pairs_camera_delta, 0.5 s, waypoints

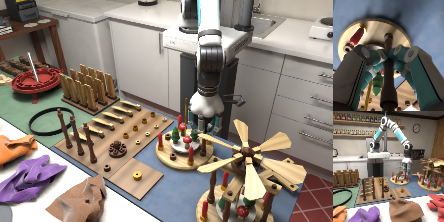R 122 67 865, 2 82 57, -86 30 -41, 9, tips 0 -12 146, 12 -4 146, 8 10 146, -7 10 146, -12 -4 146. Base. Camera 1509, -2 -82 -57

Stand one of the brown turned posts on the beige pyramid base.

position x=+0 y=+9 z=+6 grip=+9 thumb thumb_x=+0 thumb_y=+23 thumb_z=-16 index index_x=-32 index_y=+8 index_z=-26 middle middle_x=-20 middle_y=-27 middle_z=-27 ring ring_x=+18 ring_y=-26 ring_z=-25 little little_x=+32 little_y=+11 little_z=-27
